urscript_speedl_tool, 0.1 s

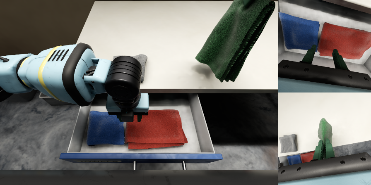R 277 138 365, -1 93 37, 100 0 1, 8. L -30 419 178, 0 100 0, 100 0 -1, 50. Base. Head 0 56. Camera 1201, 0 83 56, 100 0 0

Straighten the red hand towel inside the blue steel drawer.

speedl(in_tool([0.000, 0.000, 0.000, 0.00, 0.00, 0.00]), a=5) # right
rq_move(246) # right
speedl(in_tool([0.000, -0.001, 0.007, 0.00, 0.00, 0.00]), a=5) # left
rq_move(140) # left
set_base([0.000, 0.000, 0.00])
set_head([0.00, 0.00])
